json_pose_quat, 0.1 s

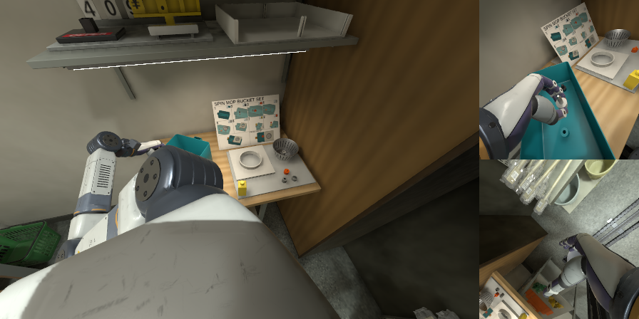R 304 -328 214, 33 86 -40, 19 -47 -86, 96, tips 15 -12 123, 21 106 124, 4 106 125, -13 107 122, -28 104 102. L 18 613 228, 29 -23 -93, -68 -73 -3, 18, tips 16 -30 124, 24 -63 125, 7 -63 125, -10 -43 56, -22 -42 51. Base. Head 62 49. Camera 86 68 753, 31 58 -76, 88 -47 0
{"right": {"position": [0.304, -0.328, 0.214], "rotation": [0.513, -0.836, 0.004, -0.194], "gripper": 0.096, "thumb": [0.015, -0.012, 0.123], "index": [0.021, 0.106, 0.124], "middle": [0.004, 0.106, 0.125], "ring": [-0.013, 0.107, 0.122], "little": [-0.028, 0.104, 0.102]}, "left": {"position": [0.018, 0.613, 0.228], "rotation": [0.057, 0.912, -0.364, 0.180], "gripper": 0.018, "thumb": [0.016, -0.030, 0.124], "index": [0.024, -0.063, 0.125], "middle": [0.007, -0.063, 0.125], "ring": [-0.010, -0.043, 0.056], "little": [-0.022, -0.042, 0.051]}, "base": [0.000, 0.000, 0.000], "head": [1.082, 0.857]}

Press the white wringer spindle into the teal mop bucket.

{"left": {"position": [-0.020, 0.619, 0.218], "rotation": [0.058, 0.910, -0.372, 0.175], "gripper": 0.004, "thumb": [0.018, -0.049, 0.118], "index": [0.023, -0.054, 0.122], "middle": [0.006, -0.054, 0.121], "ring": [-0.011, -0.042, 0.056], "little": [-0.022, -0.042, 0.050]}, "head": [1.081, 0.857]}
